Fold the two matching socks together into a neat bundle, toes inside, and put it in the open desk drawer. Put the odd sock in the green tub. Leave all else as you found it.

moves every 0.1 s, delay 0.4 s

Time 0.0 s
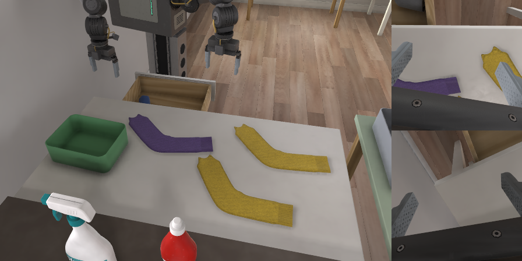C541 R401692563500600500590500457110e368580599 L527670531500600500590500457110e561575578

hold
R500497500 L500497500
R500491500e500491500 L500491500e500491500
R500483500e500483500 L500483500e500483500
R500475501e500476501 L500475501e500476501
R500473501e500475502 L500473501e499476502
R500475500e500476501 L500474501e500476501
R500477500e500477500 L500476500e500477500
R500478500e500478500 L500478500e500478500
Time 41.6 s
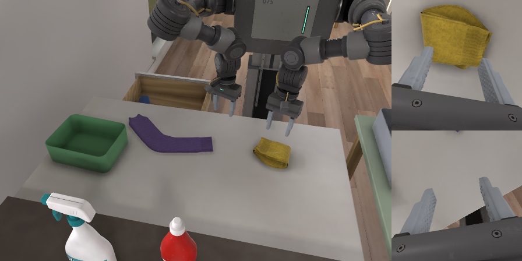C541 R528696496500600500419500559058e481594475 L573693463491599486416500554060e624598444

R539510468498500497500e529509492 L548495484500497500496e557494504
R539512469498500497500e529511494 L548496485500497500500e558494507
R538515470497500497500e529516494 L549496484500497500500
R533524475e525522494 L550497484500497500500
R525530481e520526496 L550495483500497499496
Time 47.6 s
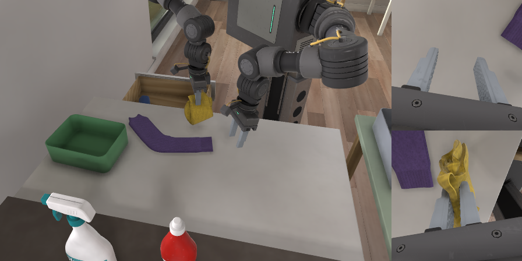C541 R500689504501600500487500599010e467591544 L529688447484598495470500595048e584595411

B500500424
B500500429
B500500434
B500500439
B500500445
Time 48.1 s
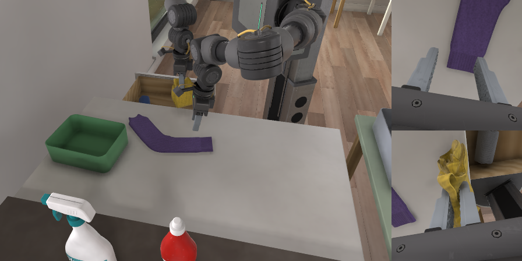C541 R486689533501600500517500599010e466591580 L497688470483599500499500600048e537595419

L501500499 B500500452
B500500458
R500500499 B500500466
B500500473
B500500481
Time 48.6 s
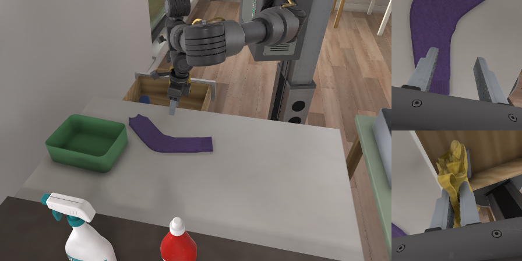C541 R481689555501600500538500592010e473591607 L478688492483598504521500598048e505595434

B500500489
R501499499 L501499499
hold
hold
R500500500
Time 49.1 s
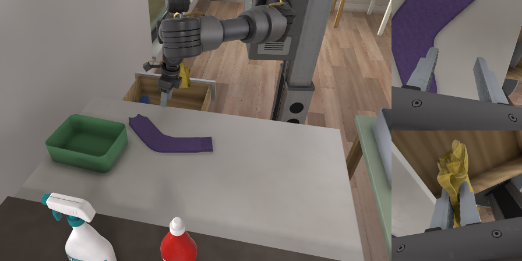C541 R481689566500600500548500588010e479591620 L471688503484598505531500595048e491595444

L500500500
hold
hold
hold
hold
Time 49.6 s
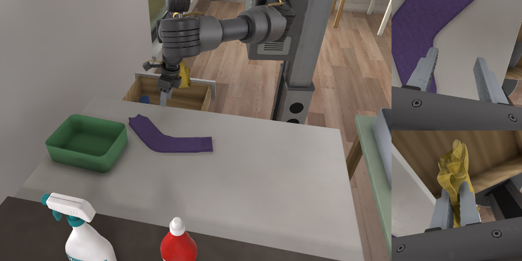C541 R481688566500600500548500588010e479591621 L471687503484598506532500595048e490595444

hold
hold
hold
hold
hold
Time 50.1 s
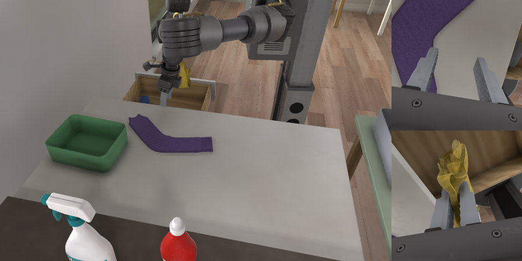C541 R481688566500600500548500588010e479591621 L471687503484598506532500595048e490595444

hold
hold
hold
hold
hold
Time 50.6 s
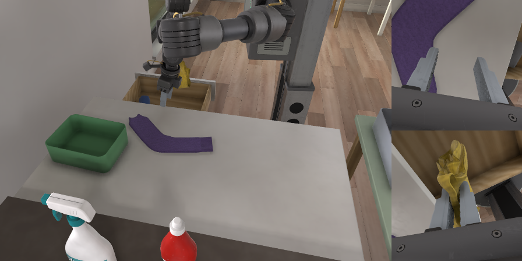C541 R481689566500600500548500588010e479591621 L471687503484598506532500595048e490595444

hold
hold
hold
hold
hold
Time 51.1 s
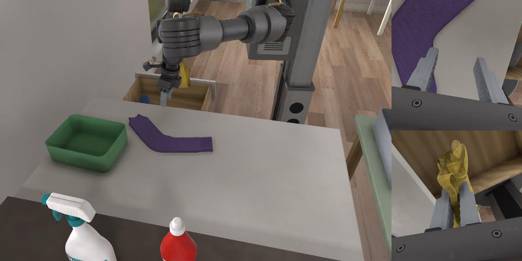C541 R481689566500600500548500588010e479591621 L471687503484598506532500595048e490595444

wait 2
R491504510500514500500
R482508520500528500500
R476511527500536500500
R476512528500536500500
R476512527500536500500
R477511526500536501500
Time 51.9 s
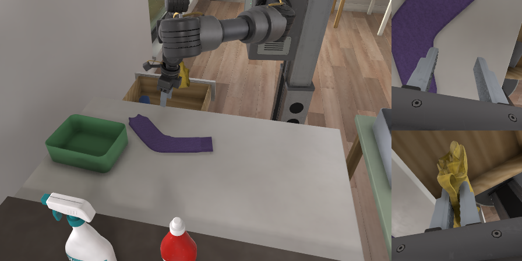C541 R479689568500600500558500582010e479592622 L471687502483598506532500595048e490595444

R476510525501536501500e499510522
R477511525501536500500e500510518
R478514524500537500500e501514516
R481519522500534500500e501518514
R484527518500526501500
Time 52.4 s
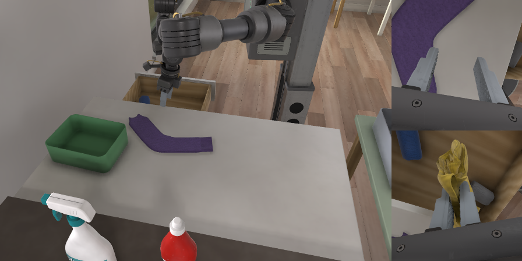C541 R467695582500600500595500532009e477599635 L471687503483598506532500595048e490595444

R488539513500515501500
R495551507500507501500
R499554502
R504552500
R509546498
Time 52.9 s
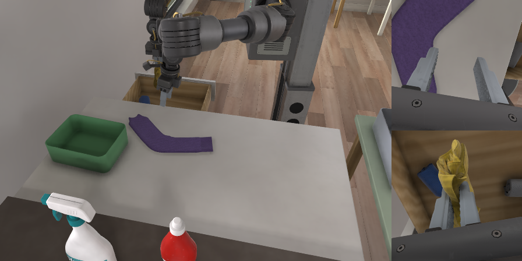C541 R457705593500600500598500479009e478607643 L471687503483598506532500595048e490595444

R516539496e504526492
R521534494500500500500
R524530494
R526528494
R524525495
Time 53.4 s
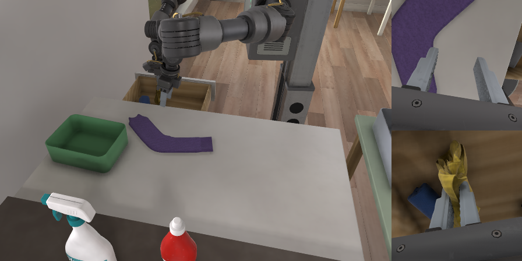C541 R459731593500600500597500475009e479626640 L471687503484598506532500595048e490595444

R521521495
R520519495
R521518495500500500513
R519512496
R516504497500500500533
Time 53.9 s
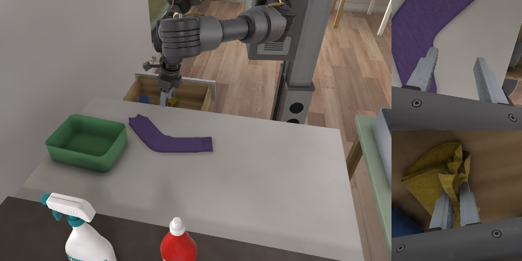C541 R470745590500600500597500476009e482637638 L471687503484598506532500595048e490595444

R516499497
R517497496500500500510
R513492497e498495500
R507485499e496489501
R501471500e492478504
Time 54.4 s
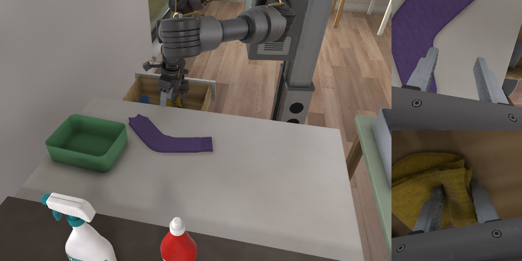C541 R479751588500600500597500476042e484644636 L471687503484598506532500595048e490595444

R498457500
R496449500
R494448500501500499507
R490449500507500498500
R485451500514500496513e491451463
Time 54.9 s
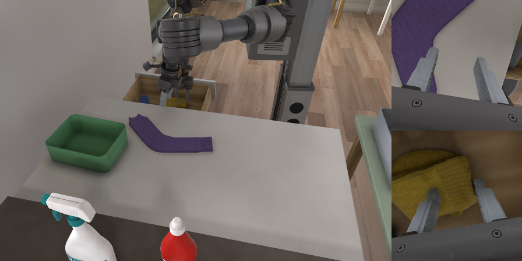C541 R484742587499600500597501476046e483640637 L471688503484598506532500595048e490595444

R481452499519500495500e494439442
R479456498520500495500e500440437
R486471499513500497500e504463458
R494487500506500499500e503486481
Re501497495
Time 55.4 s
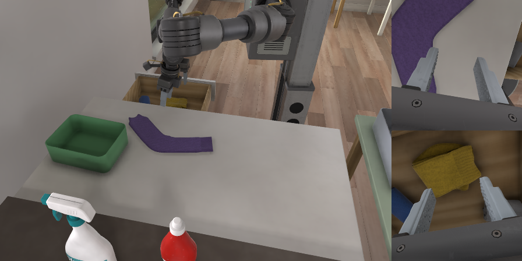C541 R479717588503599512597500476060e478621634 L471687503484598505532500595048e490595444

hold
hold
hold
hold
L497515487499500497500
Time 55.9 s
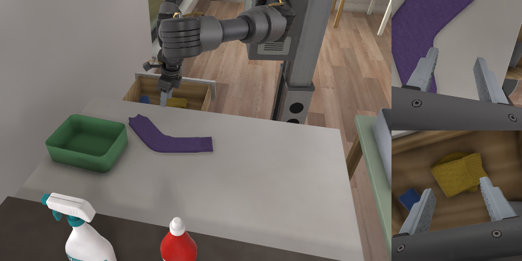C541 R474707587507596527597500476060e478604616 L471687503484598505532500595048e490595444

L493531474498500495500
L491541464498500493500
L491541463498500493500
L491540464498500493500
L492538468498500494500e502518497
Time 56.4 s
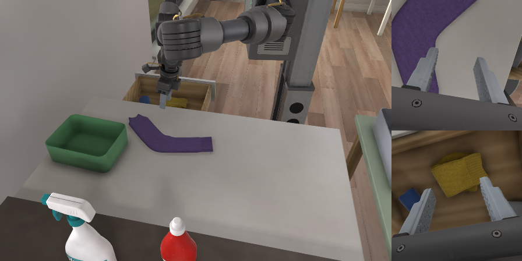C541 R474707587506596527597500476060e478604616 L470691500486599504532500595048e491596443

L493534473498500495500
L495529481498500497500
L497523490
L499517497500500500483
L501509501
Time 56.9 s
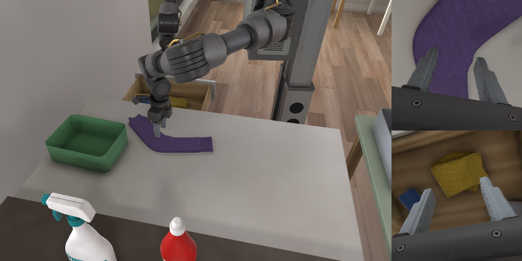C541 R474707587506596527597500476060e478604616 L466711482498600501532500595048e494608438

L501502504500500500467
L502501505
L502501506500500500490
L502501506500500500492
L503501507500500500492
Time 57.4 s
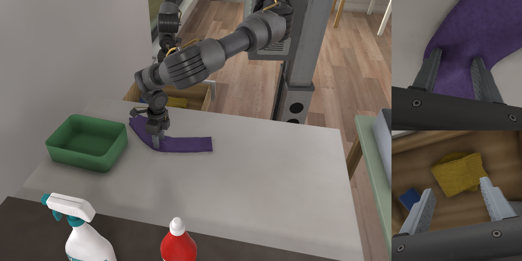C541 R474707587506596527597500476060e478604616 L465720479500600500532500595033e493614439

L502501505500500500492
L501501502500500500495
L500500500
L500497500
L501485501
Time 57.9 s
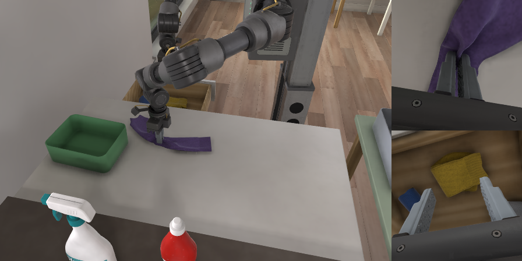C541 R474707587507596527597500476060e478604616 L466720482500600500532500595006e492614440

L501473502
L500465503
L501466502
L501478501
L500491500
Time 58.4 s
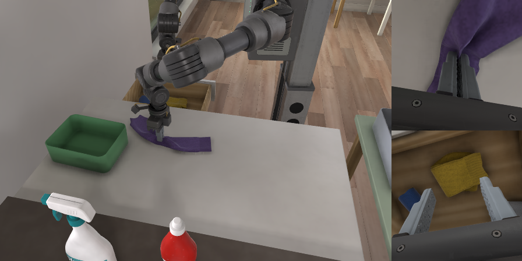C541 R474707587507596527597500476060e478604616 L466716482500600500532500595004e493613440

L500499500
hold
hold
hold
hold
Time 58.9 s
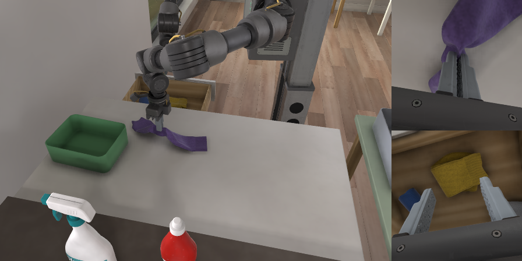C541 R474707587507596527597500476060e478604616 L466705482500600500532500595004e494606438

L500500501
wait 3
L496477500499500502500e501483500
L492455499499500504500e506471496
L490441499499500505500e510464494
L492444498499500504500e510468496
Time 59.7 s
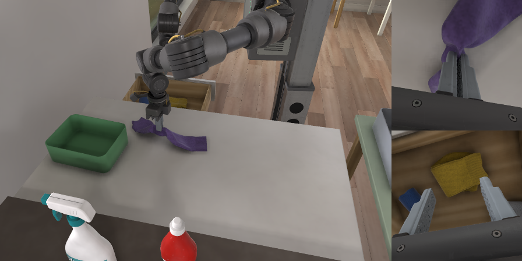C541 R474707587507596527597500476060e478604616 L466705483500600500532500595004e494606438

L491443498499500504500e510463499
L489444498499500504500e510459502
L484447497499500505500e509462505
L476450496499500505500e507462510
L465456494499500506500e502469513
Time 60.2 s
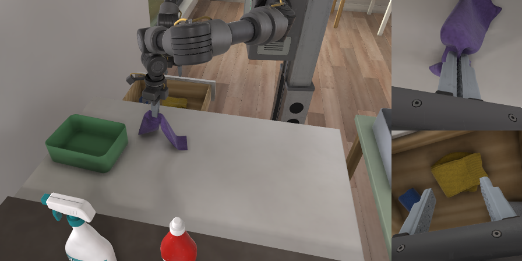C541 R474707587507596527597500476060e478604616 L463686482494600499532503595004e497594436

L456465493498500506500e496479515
L450475491498500506500e490489517
L445482490498500506500e486493520
L444485490499500507500
L443485490499500507500
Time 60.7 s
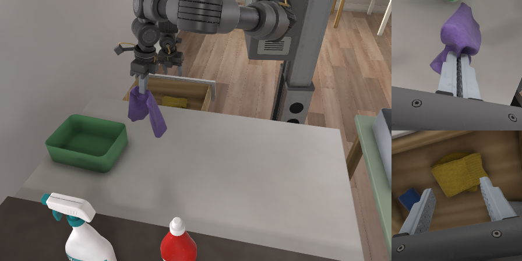C541 R474707587507596527597500476060e478604616 L452659480485599498531507595004e502575439

L444486490498500507500
L444487490498500507500
L443488491498500507500
L447488491499500506500
L464492494499500504500
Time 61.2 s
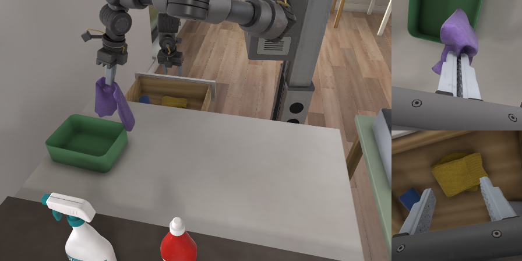C541 R474707587507596527597500476060e478604616 L426649476476597496530511595004e495571449

hold
hold
hold
hold
hold
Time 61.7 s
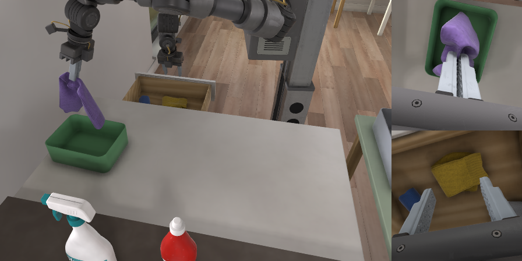C541 R474707587507596527597500476060e478604616 L400643472467594495529515594004e484573465

L499500501
L499501501
hold
hold
hold
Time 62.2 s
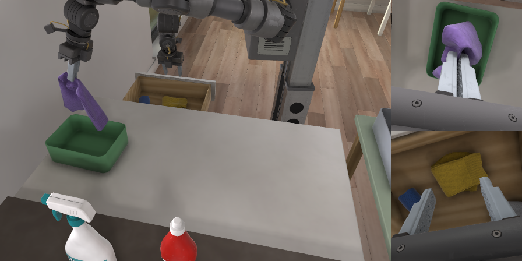C541 R474707587507596527597500476060e478604616 L400643472466594494529516594004e484574465

hold
hold
hold
hold
hold
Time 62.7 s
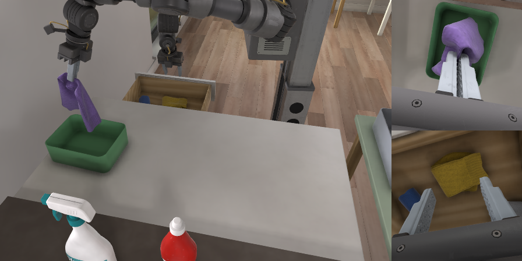C541 R474707587507596527597500476060e478604616 L400644472467594494529516594004e484574465

hold
hold
hold
hold
hold
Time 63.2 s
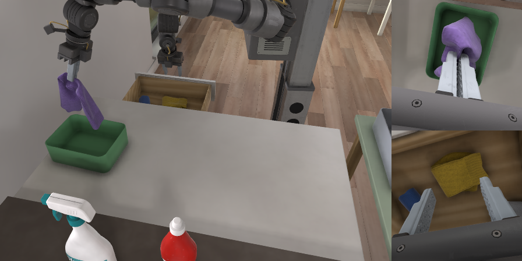C541 R474707587507596527597500476060e478604616 L400643472467594494529516594004e484574465

hold
hold
hold
hold
hold
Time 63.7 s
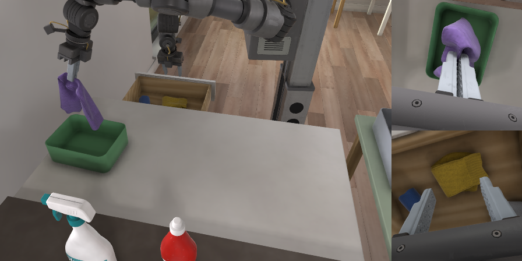C541 R474707587507596527597500476060e478604616 L400643472467594494529516594004e484574465

hold
hold
hold
hold
hold
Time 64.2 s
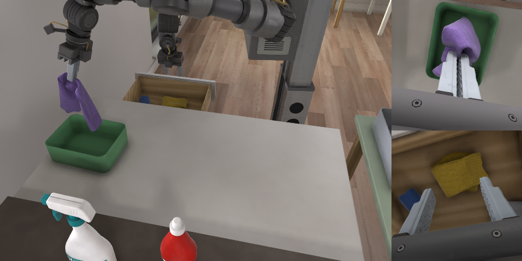C541 R474707587507596527597500476060e478604616 L400644472467594494529516594004e484574465

hold
hold
hold
hold
hold
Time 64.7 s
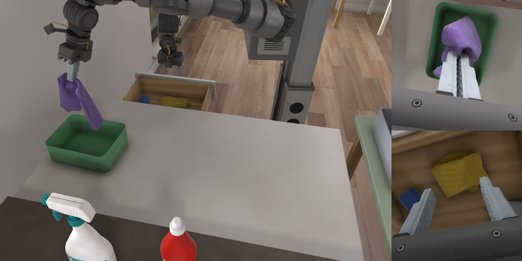C541 R474707587507596527597500476060e478604616 L400644472467594494529516594004e484574465

hold
hold
hold
L501521500
L502542499
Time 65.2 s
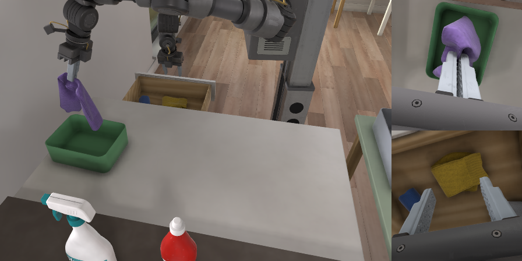C541 R474707587507596527597500476060e478604616 L400644472467594494529516594004e484574465

L502556498
L501555498
L500553500
L499549501
L497546502
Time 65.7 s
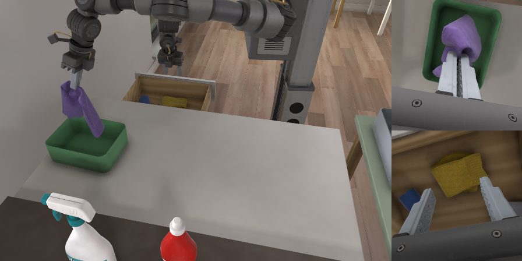C541 R474707587506596527597500476060e478604616 L400654472467594494529516594004e483578463

L495544502
L494543502
L494545502
L493544502
L494542502
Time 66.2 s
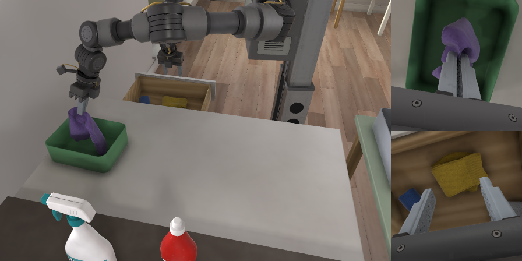C541 R474707587506596527597500476060e478604616 L399679472467594494529516594004e480593461

L496537502
L498530501499500501521
L499515500
L500502500500500500537
L501492500
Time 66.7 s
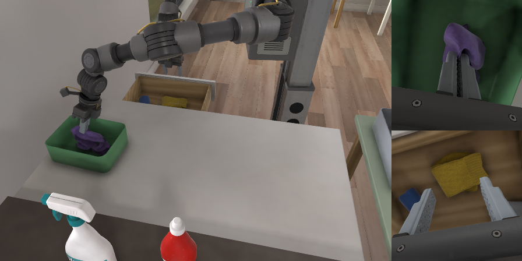C541 R474707587507596527597500476060e478604616 L396701473467594494529516594004e476609467

L501486500500500500515
L502473499
L504459499500500500507
L507451498
L509450498500500500505
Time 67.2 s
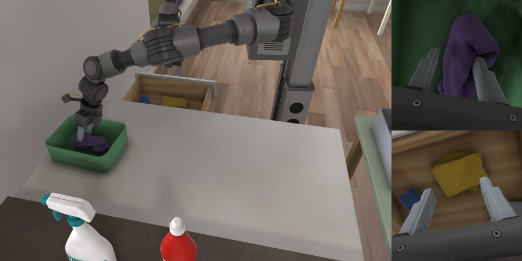C541 R474707587507596527597500476060e478604616 L396706473467594494529516594052e475614470

L512451497e512463483
L515453496500500500505e515462482
L519454494e517465480
L521458494
L515473496
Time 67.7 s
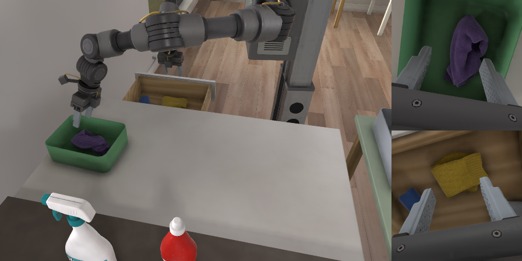C541 R474707587507596527597500476060e478604616 L399685472466594494529517594065e478600463

L506489498
hold
hold
hold
hold
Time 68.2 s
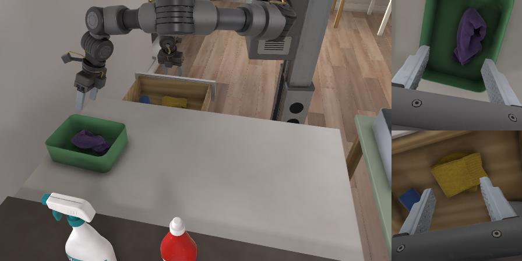C541 R474707587506596527597500476060e478604616 L407666470466594494529517594070e486585453

hold
L501499499
L501499499
hold
hold
